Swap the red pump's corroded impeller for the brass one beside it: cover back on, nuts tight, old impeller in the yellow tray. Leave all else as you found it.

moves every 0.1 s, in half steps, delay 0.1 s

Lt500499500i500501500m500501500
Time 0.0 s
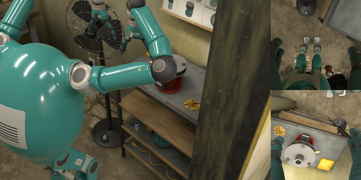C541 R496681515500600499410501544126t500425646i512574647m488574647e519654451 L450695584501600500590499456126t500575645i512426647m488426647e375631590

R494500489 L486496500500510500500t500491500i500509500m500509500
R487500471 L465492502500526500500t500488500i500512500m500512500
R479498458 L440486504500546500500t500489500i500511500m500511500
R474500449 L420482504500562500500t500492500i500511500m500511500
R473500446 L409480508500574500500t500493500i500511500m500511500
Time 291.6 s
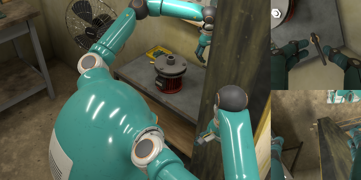C541 R554681379500600499447501584126t500425646i512574647m488574647e548658314 L580700532512599512585484550027t500523645i512478646m488478646e500640539

L525514484495450491500
L511510494499476496500
L502504498500492498500
hold
hold
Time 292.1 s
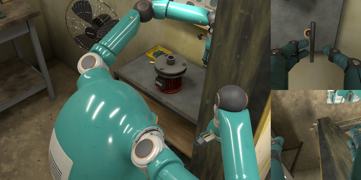C541 R554681379500600499447501584126t500425646i512574647m488574647e548658314 L584702530513598513570482569027t500523645i512478646m488478646e503641536

L505516493
L510532488
L508540487
L505534493
L503530496
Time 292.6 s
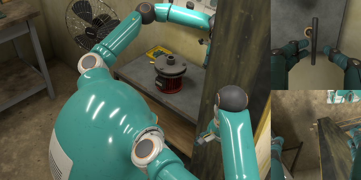C541 R554681379500600499447501585126t500425646i512574647m488574647e548658314 L585709527512598513570482569027t500523645i512478646m488478646e506644536

L500526498498500500500
L500516500
hold
hold
Lt500496500i500504500m500504500
hold
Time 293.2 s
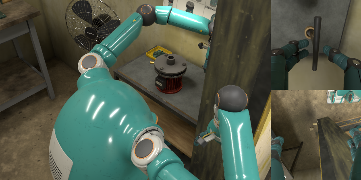C541 R554681379500600499447501584126t500425646i512574647m488574647e548658314 L585713527513598512570483569026t500522645i512479646m488478646e506646536

Lt500496500m500504500
Lt500496500i500504500m500505500
Lt500496500
Lt500496500i500504500m500505500
Lt500496500i500504500m500505500
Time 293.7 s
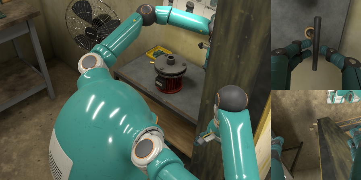C541 R554681379500600499447501584126t500425646i512574647m488574647e548658314 L585713527513598512570483569013t500515645i512485646m488485646e506646536

Lt500496500m500505500
Lt500496500i500504500m500505500
Lt500501500i500504500m500499500
Lt500499499i500499500m500502499
Lt500493497i500503498m500506497
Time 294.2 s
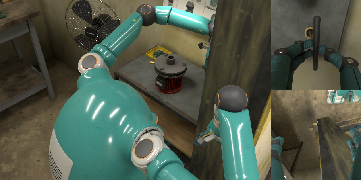C541 R554681379500600499447501584126t500425646i512574647m488574647e548658314 L585713527513598512570483569009t500514646i512488647m488488647e506646536

Lt500486494i500507497m500510496
Lt500483493i500511496m500513495
Lt500485493i500511496
hold
hold
L500484500
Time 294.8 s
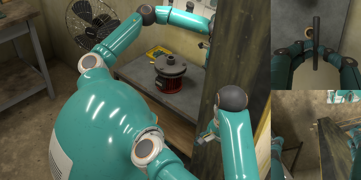C541 R554681379500600499447501584126t500425646i512574647m488574647e548658314 L585713527513598512570483569005t500511645i512488646m488489646e506646536

L500468500
L500458500t500491496i500507497m500508496
L498458500t500495498i500504498m500506498
L493454503500496500500t500506505i500497503m500498503
L486450508500492500500t500504504i500499503m500499503
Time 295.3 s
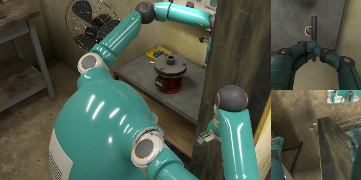C541 R554681379500600499447501584126t500425646i512574647m488574647e548658314 L585702527513598512569483570000t500504642i512494644m488495645e505641535

L471438513500484502500t500502503m500501501
L456426517500476502500t500500501m500499500e465458502
L465444512500480500500t500494498i500504498m500505498e470462499
L485478505t500489494i500509496m500510496e486484500
Lt500486492i500511494m500513494
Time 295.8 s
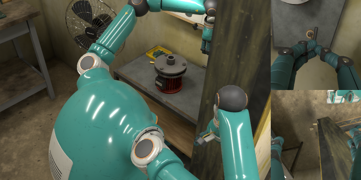C541 R553681379500600499447501585126t500425646i512574647m488574647e548658314 L577688530511599513559483579000t500504644i512495645m488496646e498633536

L502502500500500502500t500493496i500505497m500507497
Lt500500501i500499500m500501500
Lt500501501i500499501
Li500499501m500501500
hold
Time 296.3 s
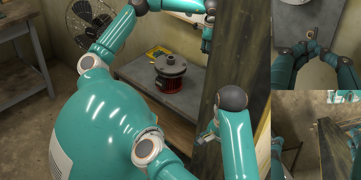C541 R553681379500600499447501585126t500425646i512574647m488574647e548658314 L577688530510599513559484579000t500505645i512495646m488497646e498634535

Lt500499499i500501500
L504510499500502500500t500500499i500499500m500500499
L511530498500508500500t500508500i500493500m500493500
L519546497500514500500t500515501i500486501m500485501
L521554496500516500500t500517501i500485501m500483501
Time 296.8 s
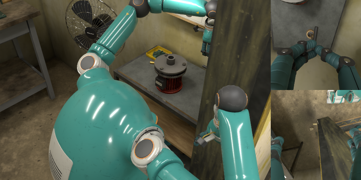C541 R553681379500600499447501584126t500425646i512574647m488574647e548658314 L580694530510599513563484576005t500512645i512489646m488491646e500636536

L521552494500514498500
L519546495500512498500
L513532496500510500500
hold
hold
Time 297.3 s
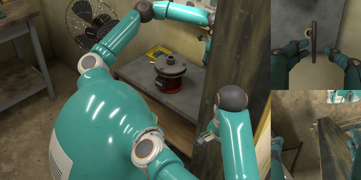C541 R554681379500600499447501584126t500425646i512574647m488574647e548658314 L584704529512599512570483569028t500523645i512478647m488478647e504642536

hold
hold
L505514497500496500500
L511528494502494498500
L509534494502494498500
L505530495500496500500
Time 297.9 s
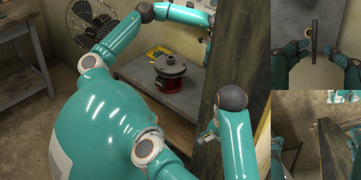C541 R554681379500600499447501585126t500425646i512574647m488574647e548658314 L585708528512598513568482571028t500523645i512478647m488478647e506643536

L502526498
L502522500
L500514500
hold
hold
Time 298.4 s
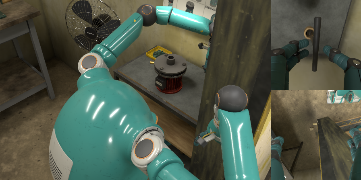C541 R554681379500600499447501584126t500425646i512574647m488574647e548658314 L586713527512598513568483572028t500523645i512478647m488478647e507646536

Lt500496500i500505500m500505500
Lm500506500
Lt500496500i500506500
Lt500496501i500506500m500506500
Lt500496501i500506500m500506500
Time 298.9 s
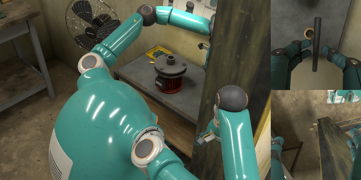C541 R554681379500600499447501584126t500425646i512574647m488574647e548658314 L586713527512598513567483572017t500519645i512485647m488484647e507646536

Lt500495500i500506500m500506500
Lt500494500i500506500m500506500
Lt500494500i500506500m500506500
Lt500496498i500503498m500503498
Lt500490495i500508496m500508496
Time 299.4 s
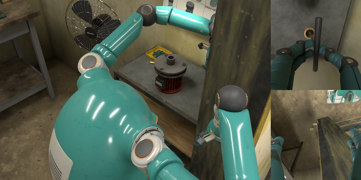C541 R554681379500600499447501584126t500425646i512574647m488574647e548658314 L586713527512598513567483572008t500515647i512490648m488490648e507645536

Lt500484492i500512494m500512494
Lt500484492m500513494
Lt500483492i500513494m500513494
hold
Lt500484493
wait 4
L500498500
hold
hold
hold
L500480500
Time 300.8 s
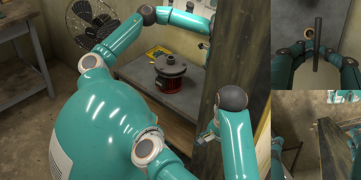C541 R554681379500600499447501584126t500425646i512574647m488574647e548658314 L586713528512598513567483572006t500513645i512490647m488490647e507646536

L500464500
L500456498
L498456498
L494452501500496500500
L484448507500492500500
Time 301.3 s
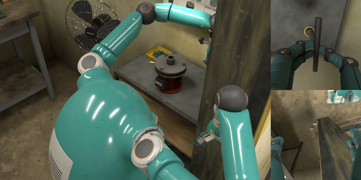C541 R554681379500600499447501584126t500425646i512574647m488574647e548658314 L585703527512598513567483572006t500513645i512490647m488490647e505641535

L469436513500484500500
L456424517498476500500e462458506
L450416518498474502500e455454502
L446414519500472502500
L446414517500472502500
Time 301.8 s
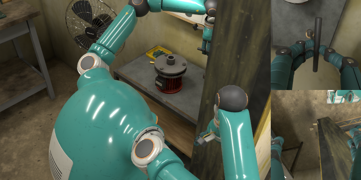C541 R554681379500600499447501584126t500425646i512574647m488574647e548659314 L575684532509599514553484583006t500513645i512490647m488490647e495631536

L441420514500476502500
L427436499500482500500
L414458483500488500500
L407474474
L405482473500494502500e422480519
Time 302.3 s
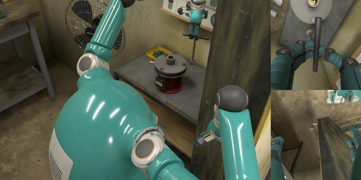C541 R554681379500600499447501584126t500425646i512574647m488574647e548659314 L555668531507599515537484591006t500513645i512490647m488490647e478623540

L409486486500486502500
L418490502500474502500
L429494520500464502500
L440494530500460500500
L459498525500468500500
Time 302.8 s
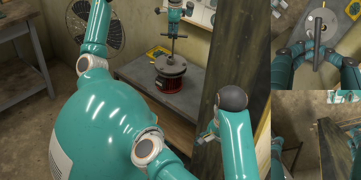C541 R554681379500600499447501584126t500425646i512574647m488574647e548658314 L533665531503599516516484597006t500513645i512490647m488490647e460622545

L477504516500480502500
L490508508500488502500
L495508503
L498504502
hold
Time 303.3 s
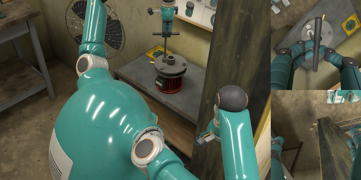C541 R554681379500600499447501585126t500425646i512574647m488574647e548658314 L528666535500599516502484599006t500513645i512490647m488490647e457623546

hold
hold
L492510497500496500500
L483522493500494500500e489516514
L485526495500494500500
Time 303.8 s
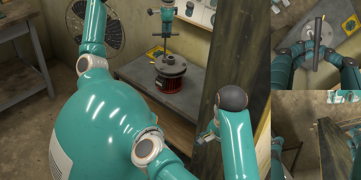C541 R554681379500600499447501584126t500425646i512574647m488574647e548658314 L526668534500599516500484599006t500513645i512490647m488490647e456624547

L492524499
L498520500
L500518500
L500514500
L498512500
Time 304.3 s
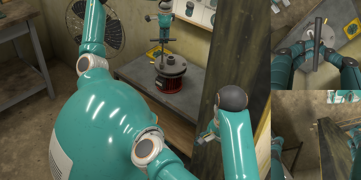C541 R554681379500600499447501584126t500425646i512574647m488574647e548658314 L525674534499599516498484599006t500513645i512490647m488490647e456627549

hold
hold
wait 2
L500500500t500492497i500507498m500507498
Lt500501500i500501500m500501500
Lt500501500i500499500m500499500
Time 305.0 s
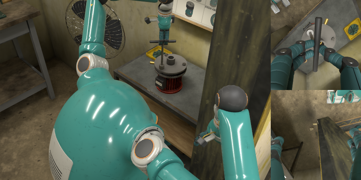C541 R554681379500600499447501584126t500425646i512574647m488574647e548658314 L525676534500599516498484599007t500514646i512490647m488490647e455627549

Lt500502499i500497499m500497499
Lt500503499i500496499m500496499
Lt500505500i500493500m500493500
Lt500503500m500495500
hold
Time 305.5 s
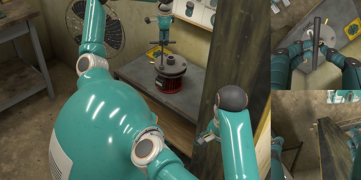C541 R554681379500600499447501584126t500425646i512574647m488574647e548658314 L525676534500599516498484599018t500519645i512484647m488484647e455627549

L502502498496512501500t500507500i500492500m500492500
L505504497489536504500t500512500i500488500m500487500
L507508497485562505500m500489500
L507510497483582507500
L502508498485598505500e500518512
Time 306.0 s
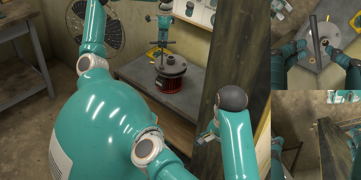C541 R554681379500600499447501584126t500425646i512574647m488574647e548658314 L526677533500600508532492595041t500530645i512472647m488472647e456631552

L500504498489606504500e498516510
L498502498493610503500
L496502499496610501500
L496500501498610500500e497508506
L494500501500612500500
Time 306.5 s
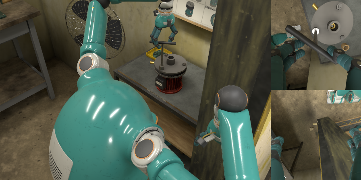C541 R554681379500600499447501585126t500425646i512574647m488574647e548658314 L525678533501600500597499525044t500531645i512470647m488470647e456635554

L494500499500612502500
L496500499500610502500
L498500500500598500500t500499500e499508504
L496500501498580500500i500501499
L498498500498552500500i500503499
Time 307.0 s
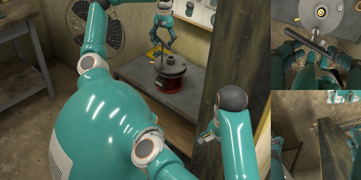C541 R554681379500600499447501584126t500425646i512574647m488574647e548659314 L524678532500600500575500434046t500532645i512468647m488470647e456638556

L500498500500524500500t500498500
Lt500496499m500502499
Lt500492499i500507499m500506499
L500498500500504500500t500488497i500510498m500508498
hold
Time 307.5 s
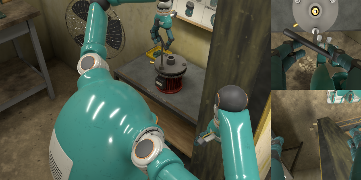C541 R554681379500600499447501585126t500425646i512574647m488574647e548659314 L524678533500600500564500424044t500531645i512467647m488474646e456638556

Lt500491498i500510498m500502500
L500498500t500494499i500508499m500498501
L500498500500514500500t500497499i500507499m500496501
L500498500500532500500t500497500i500506499m500496501
L500498502500542500500t500498500i500506499m500496501
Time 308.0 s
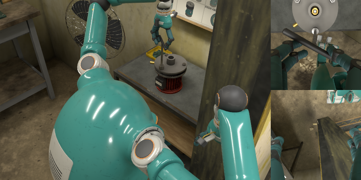C541 R554681379500600499447501584126t500425646i512574647m488574647e548659314 L524678533500600500560500420043t500531645i512467647m488475646e456638556

L500498502500542500500i500505499
L500498500500532500500t500498499
L500498500500518500500
hold
Lt500495499i500507499m500501499
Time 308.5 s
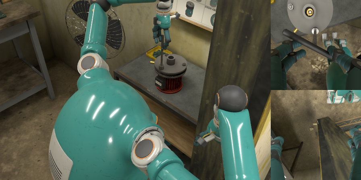C541 R554681379500600499447501584126t500425646i512574647m488574647e548659314 L523678533500600500540500408046t500532645i512466647m488472646e456639557

Lt500492498i500509498m500503499
L502498500500494498500t500493499i500508499
L504496503499470494500t500497499i500506499m500499500e486494498
L503496507498442489500t500501500i500502500m500495501
L503496507496420487500t500504501m500494501
L503498509494410487500t500504501i500498500
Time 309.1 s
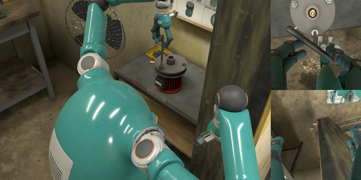C541 R554681379500600499447501585126t500425646i512574647m488574647e548659314 L524677534506600500567496426042t500530645i512469647m488471646e452639557

L503496509492408486500e470498499
L501496506490418488500i500499500e472498499
L501498504490436490500
L501500504493458493500
L502500502496482497500
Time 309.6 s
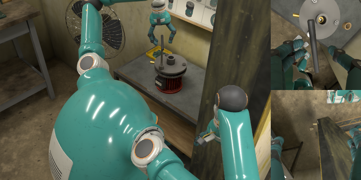C541 R553681379500600499447501584126t500425646i512574647m488574647e548658314 L525676536517599499598483490047t500533646i512468647m488469647e446639557

L500498500500496500500
hold
hold
L495500495500498500500
L492502490t500495500i500505500m500504500
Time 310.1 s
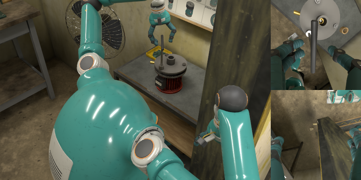C541 R554681379500600499447501585126t500425646i512574647m488574647e548658314 L525676536517598499598482495048t500533646i512468647m488469647e446639557

L493500493500498500500m500505500
Lt500495500i500505500m500505500
Lt500494500i500505500m500505500
Lt500494500i500505500m500505500
Lt500494500i500506500m500505500
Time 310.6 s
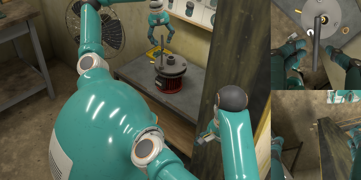C541 R554681379500600499447501584126t500425646i512574647m488574647e548658314 L524676534518598500598482496034t500526646i512474647m488475647e446639557

Lt500494500i500505500m500505500
Lt500494500i500506500m500505500
Lt500494500i500506500m500505500
Lt500494500i500506500m500505500
Lt500494500i500506500m500505500
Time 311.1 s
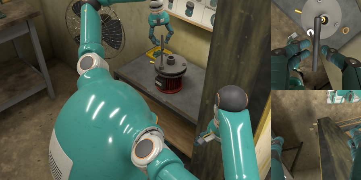C541 R554681379500600499447501584126t500425646i512574647m488574647e548658314 L524676534518598500598482496017t500517646i512483647m488482647e446639557

Lt500494500i500506500m500505500
Lt500494500i500506500m500505500
Lt500500499i500501500m500505500
Lt500495498i500504498m500502499
L500502500t500489495i500508496m500506497
Lt500483492i500512495m500510495
